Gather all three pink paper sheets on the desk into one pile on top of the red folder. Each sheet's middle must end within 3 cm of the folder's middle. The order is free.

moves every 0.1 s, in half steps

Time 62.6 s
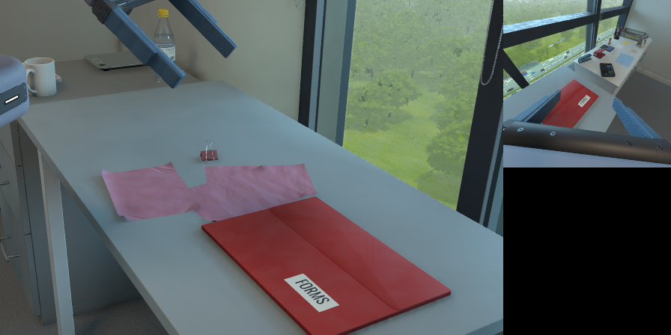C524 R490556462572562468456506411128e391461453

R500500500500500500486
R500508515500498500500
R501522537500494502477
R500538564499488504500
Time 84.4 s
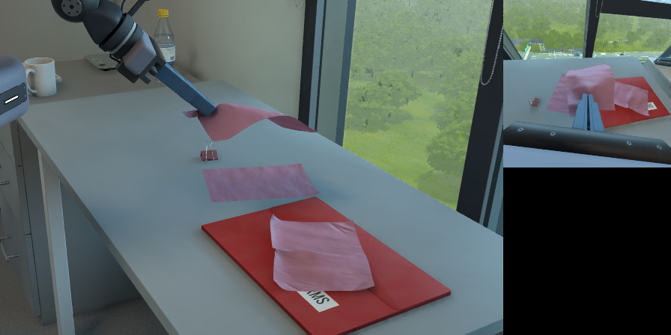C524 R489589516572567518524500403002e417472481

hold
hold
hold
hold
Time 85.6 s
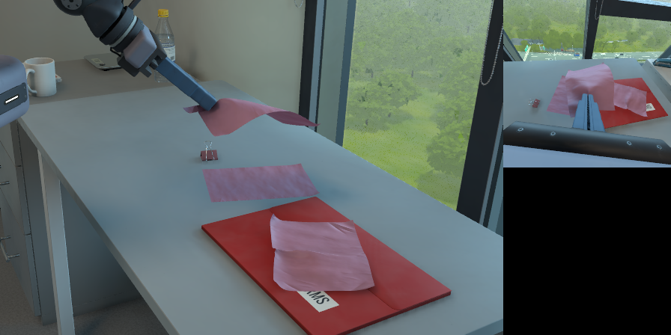C524 R489588517572567518524500403002e416471481

hold
hold
R516502487500510500500
R533504475500520500500
R548506465500528498500
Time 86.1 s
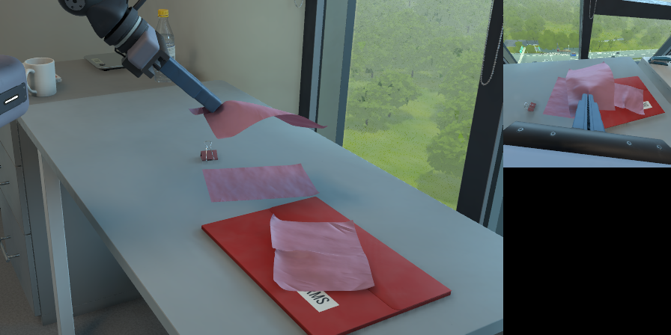C524 R492588515573567514519500402002e418472481

R557504457500534498500
R558504451500538498500
R559502447499538498500
R558502445499538498500
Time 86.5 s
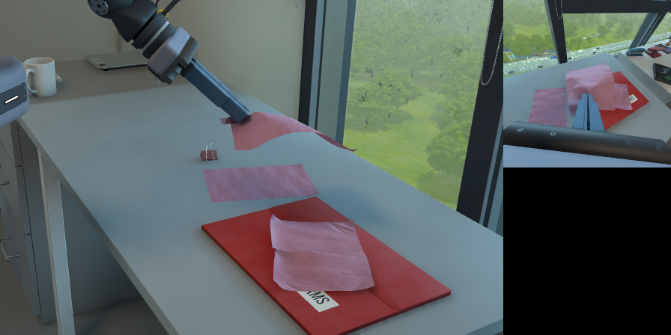C524 R505589504575566493491500400002e424476484

R556500444499538496500
R552498441499538496500
R551500439499536498500
R550506434499536498500
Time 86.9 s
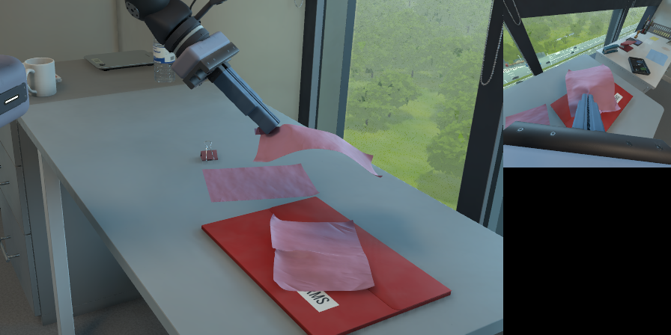C524 R517589491571564472464500407002e431481484

R546516435499536498500
R533548453500526498500
R517582473500516498500
R501602494
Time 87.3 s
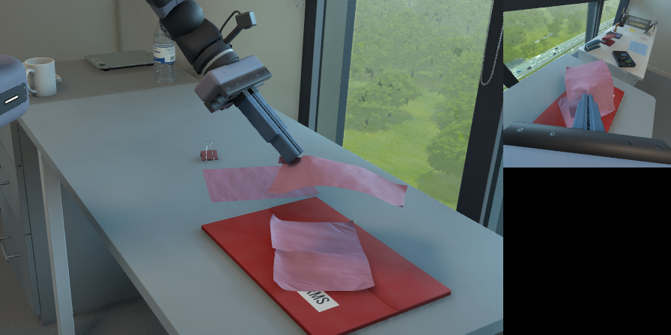C524 R524599481565564458445500416002e441491487

R490604508
R481600516
R481594516
R486578513
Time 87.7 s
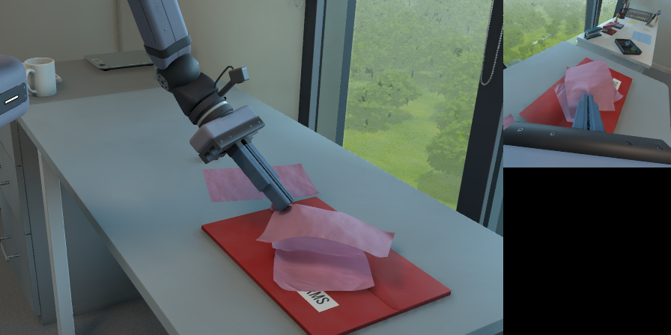C524 R521621483565563457445500417002e448508494

R490558508
R493538504
R495526503
R497514503
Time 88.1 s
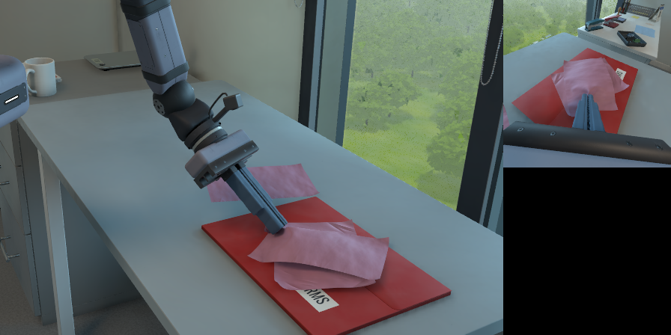C524 R519631484565563458445500416002e449516496

hold
hold
hold
R500500500500500500515
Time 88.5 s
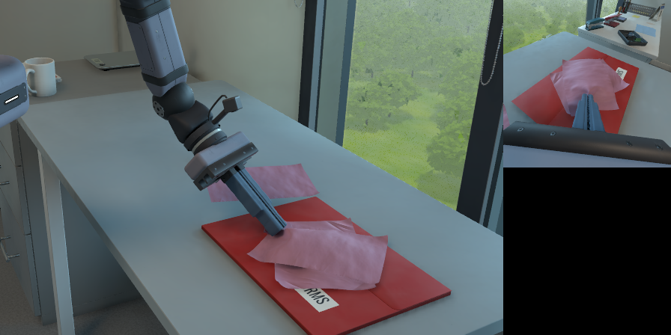C524 R519631484565563458445501416003e449516497

hold
hold
hold
R500500500500500500517
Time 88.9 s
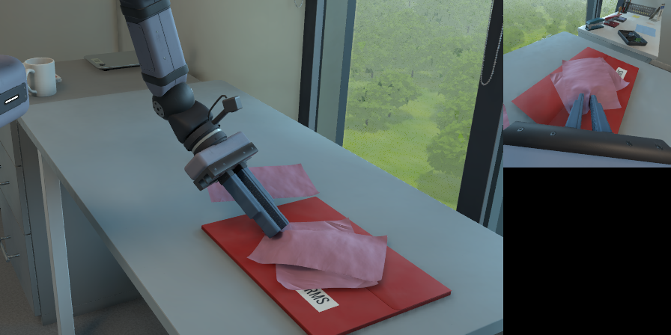C524 R519631484565563458445501416031e449516497

hold
R500496500
R500474500
R500448502
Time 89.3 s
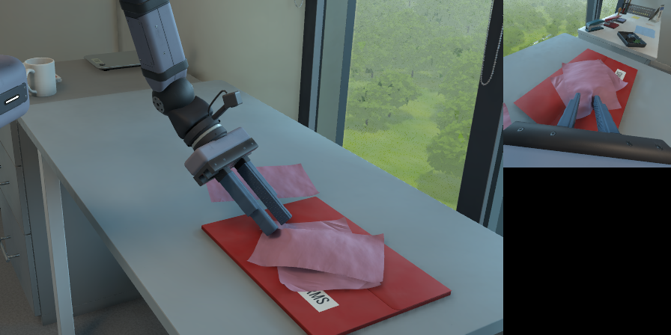C524 R519628485565563458445501416034e449514496

R498422510500496500500
R493412521500490502496
R482436545500480502500
R472470567498470500500
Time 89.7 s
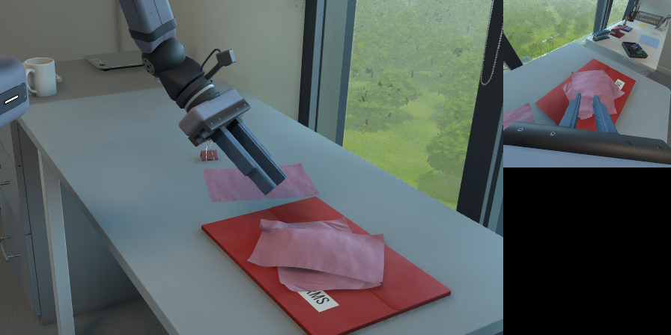C524 R517613490568564463452500412030e442500494

R466492578498464500500
R463498579500464500500
R462500577502464500500
R460500574500462500500
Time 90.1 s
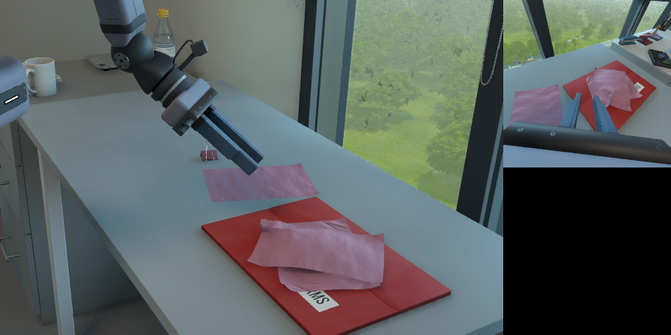C524 R508612508576563485481500402030e436496499

R456502573500462500500
R452502572500464500500
R448504573502464500500
R446512575502466500500
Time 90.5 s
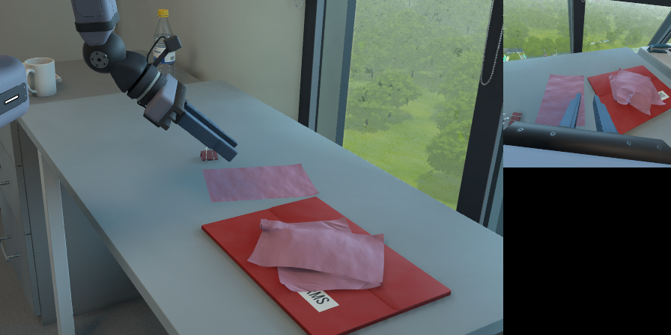C524 R498613524577563506508500400030e430495502

R450530574500476500500
R455548569500486500500
R465548555
R476538537500498500500
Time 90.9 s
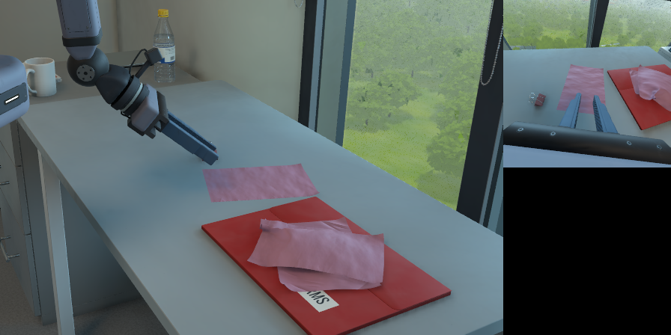C524 R489622538577563513517500401030e425502511

R489520520
R496508507
hold
hold
R510520501500498502500
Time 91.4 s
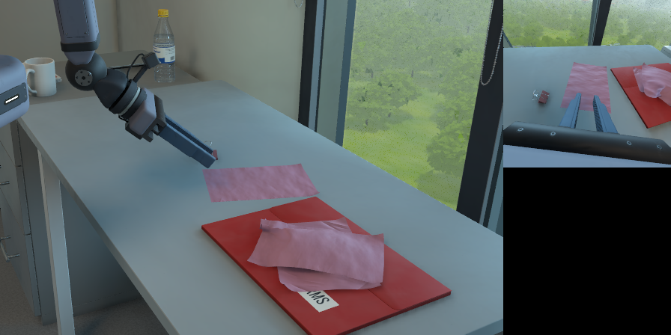C524 R488624539577563513517500401030e424505513

R520542503501496502500
R518548503
R508542502500498500500
R501530502
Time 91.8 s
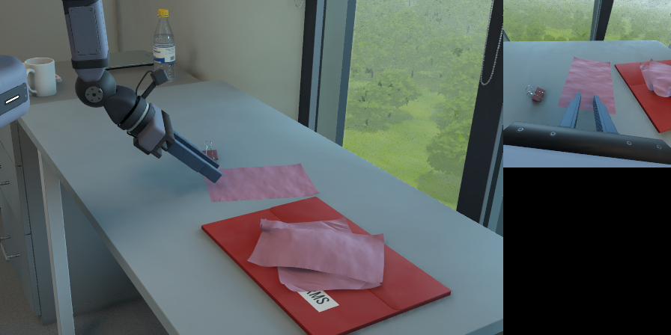C524 R491633540576563515519500402030e428513515

R500520500
R500512500
hold
hold
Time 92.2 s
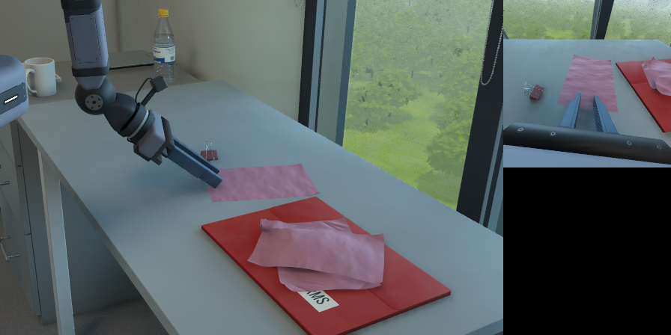C524 R491634540577563515519500402030e428515515

R498508500500500502490
hold
hold
hold
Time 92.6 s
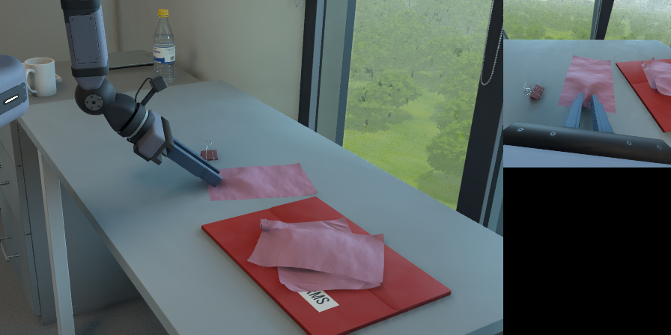C524 R491634540577562515519500402020e428516515

R499508498500500502490
R499508498499500504490
hold
hold
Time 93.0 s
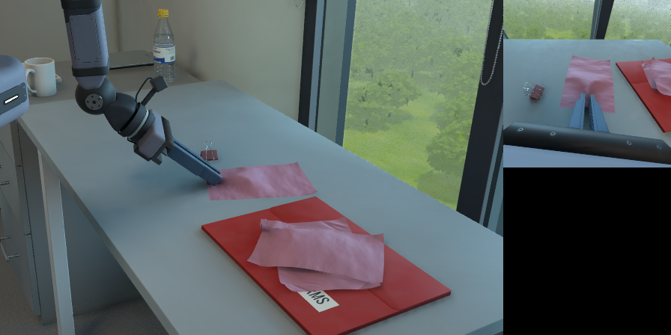C524 R491634540576563515519500402010e428515515

R499506498500500502495
R499506498500500502495
R498504500
hold
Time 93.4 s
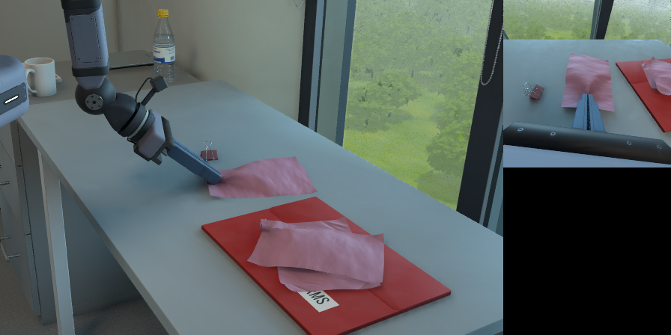C524 R491634540576563515519500402002e428515515

R498494500
R499476498
R502448499
R503424497
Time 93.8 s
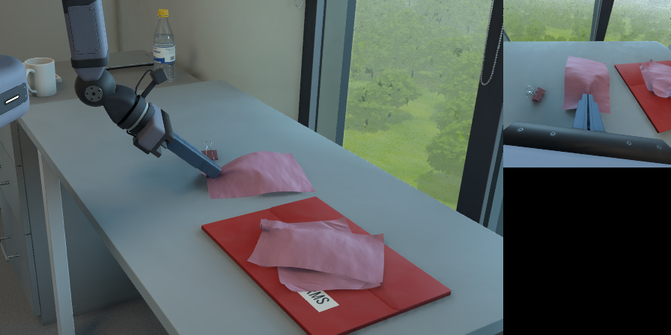C524 R491629540576563515519500402002e427510514

R505406495500502500500
R508398492
R513394491500504500500
R513394489
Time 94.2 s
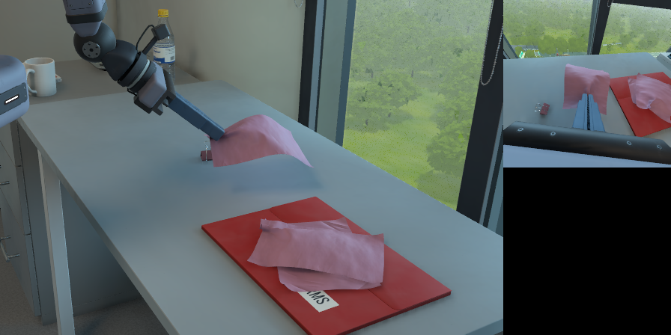C524 R492611539576563514518500402002e423492504

R513400491500504500500
R513408491
R508434494
R503470497498502500500
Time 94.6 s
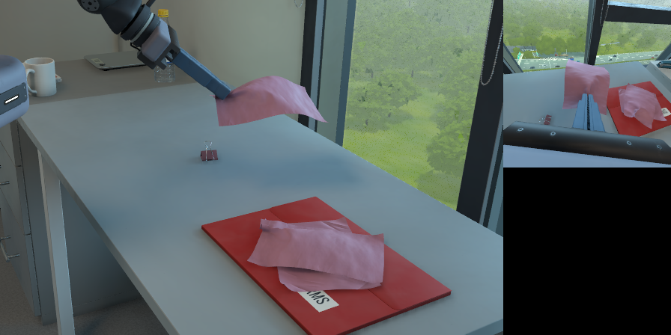C524 R495588536576563513516501401002e418479493

R502494500
hold
hold
hold
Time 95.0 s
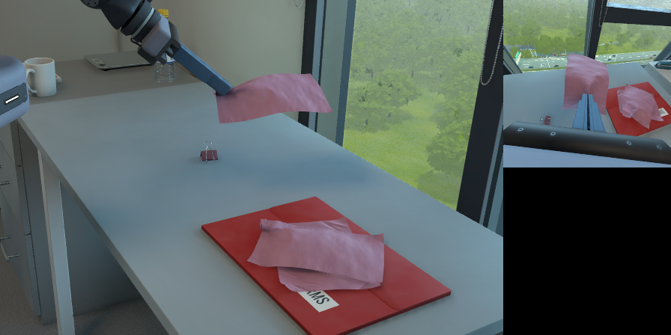C524 R495588536576563512515500401002e418478493

hold
hold
hold
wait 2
R516504479500506500500
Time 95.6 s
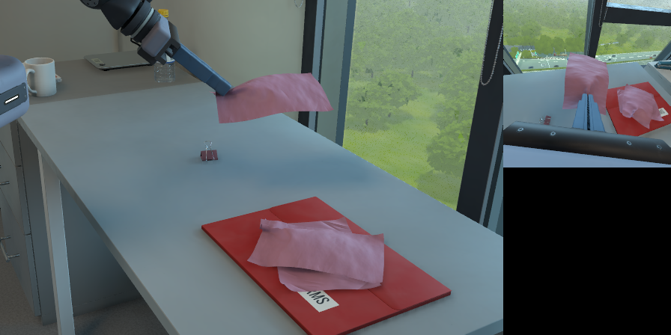C524 R495588536576563512515500401002e418479493

R532506455502512500500
R545508431502516500500
R550508418500520500500
R552506410500522500500
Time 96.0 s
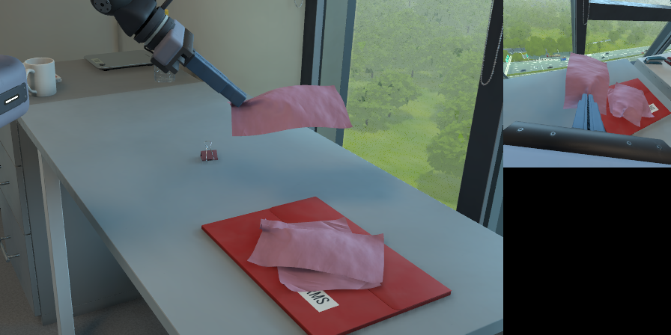C524 R504589523577564504504501400002e423479490

R551502406500522500500
R546500402500522500500
R540500401500524500500
R536502402500524502500
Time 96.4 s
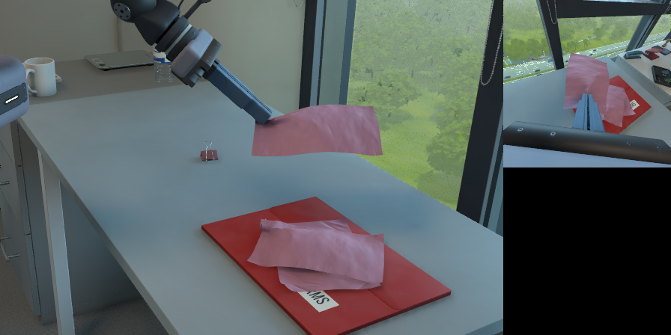C524 R514590502576564491488501401002e429479484

R532502401498522501500
R527512402498522500500
R521528408500520500500
R511558441500514500500
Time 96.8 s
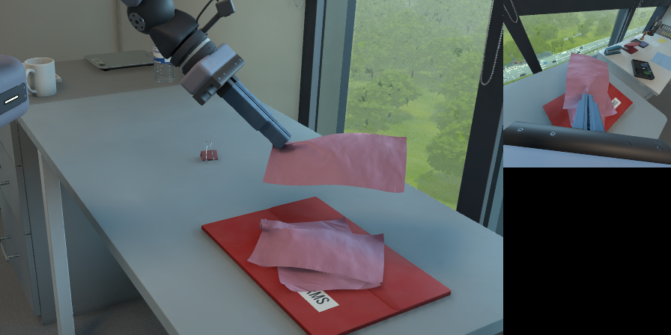C524 R520593482573565479472501404002e435480478

R503586474
R492600498
R482600506
R477594509
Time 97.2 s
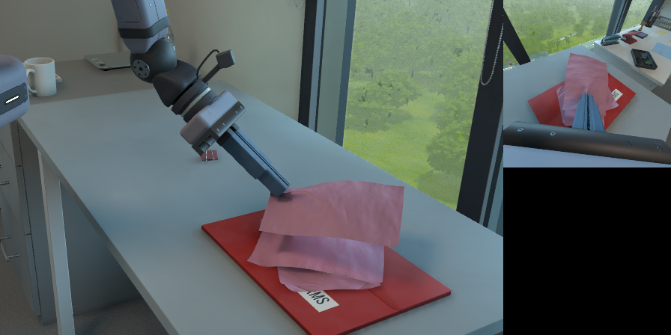C524 R519613479573564477470500405002e446494483

R478586507
R484570506
R488552505500500500500
R493536502
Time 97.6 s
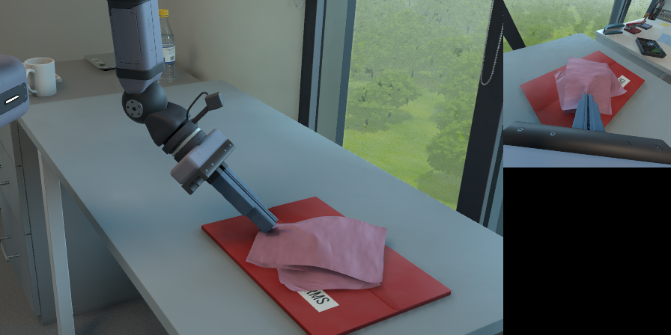C524 R516628480573564477469500405002e451507489

R496526501
R498514501
hold
hold
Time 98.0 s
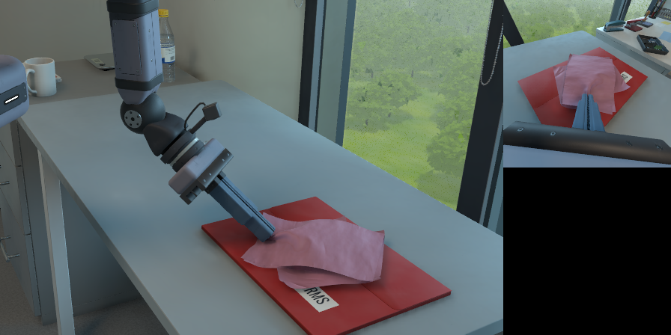C524 R515631480573564477469501405002e451511490

hold
hold
hold
hold
R500500500500500500515
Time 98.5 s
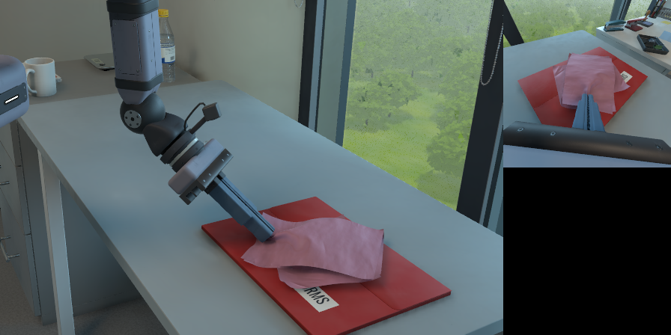C524 R515631480573564477470500405002e451511490

hold
hold
hold
R502500500500500500517
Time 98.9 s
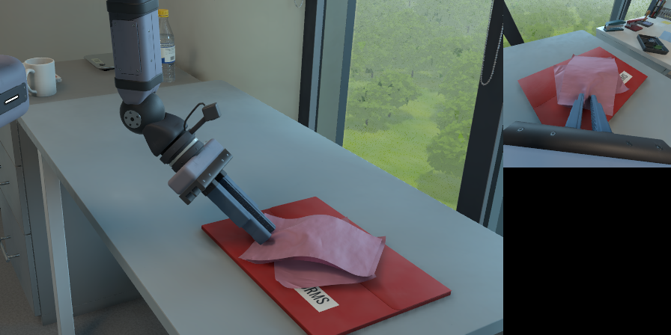C524 R515631480573564477470500405017e451511490

hold
hold
R500478500
R500450500
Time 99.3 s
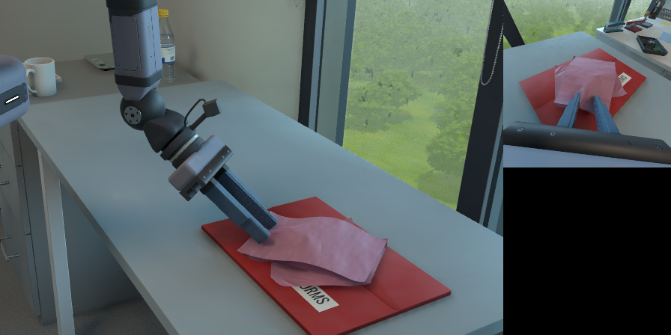C524 R515628480573564477470501405034e451509490

R498422500
R492404500500500500531
R478398507
R459404514500500500540
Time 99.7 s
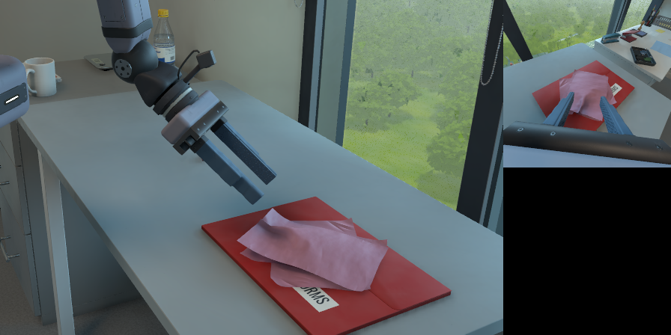C524 R511608481573564477470501405074e442492486

R446410517500500500533
R442416518500502500540
R451432514498502500531
R462450511
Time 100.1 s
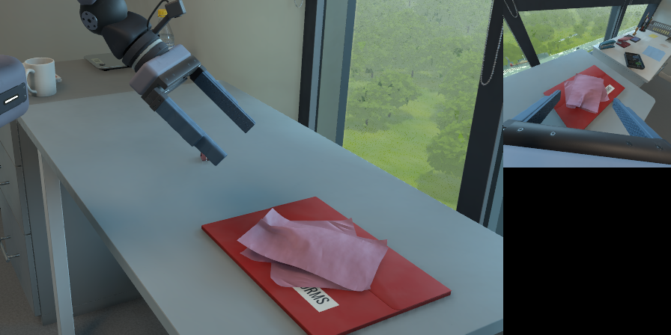C524 R501593484573564477469501405127e426477482

R478472507
R493490502500500502500
hold
R502500500
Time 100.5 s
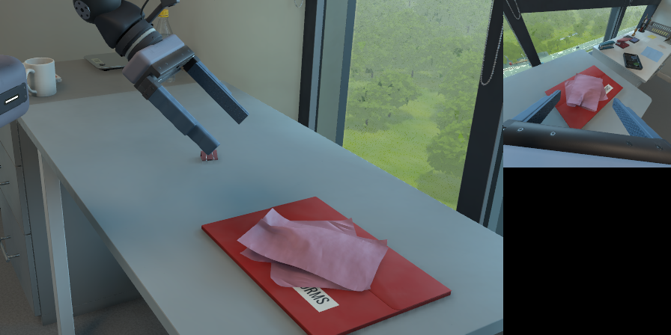C524 R498589485573565477470500405127e422474481

hold
hold
hold
hold
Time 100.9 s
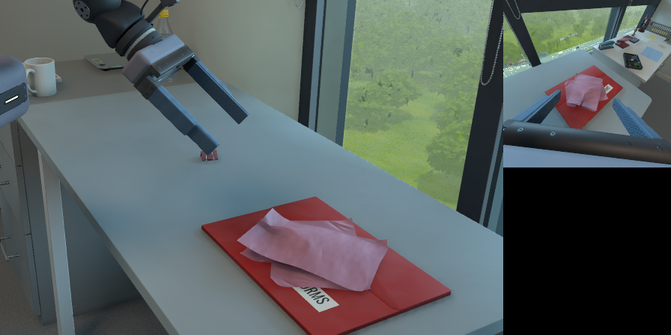C524 R498589485573565477469500405127e422474481

hold
hold
hold
hold
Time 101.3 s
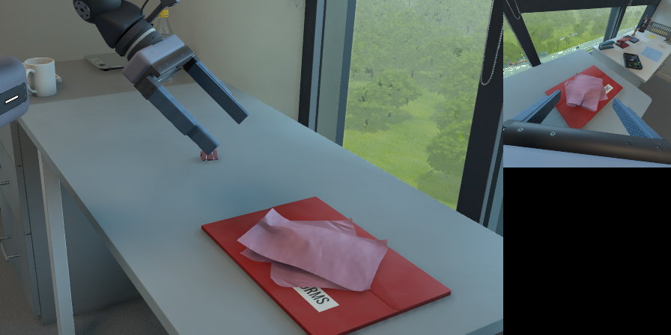C524 R498589485573565477469500405127e422474481

done
